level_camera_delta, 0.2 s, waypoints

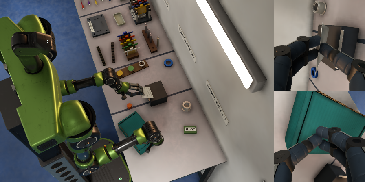R -30 1722 601, -37 89 27, -82 -45 35, 0, tips 0 -4 144, 12 4 146, -12 5 146. L -63 1686 880, 88 48 0, -47 86 -17, 0, tips 0 7 144, 12 -5 146, -12 -6 146. Base. Camera 2707, -4 88 47, 100 5 0

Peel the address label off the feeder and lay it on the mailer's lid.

R499500500t500501499i500498499m500500499 L483492428500489500500t500492497i500507496m500508496 B500500500
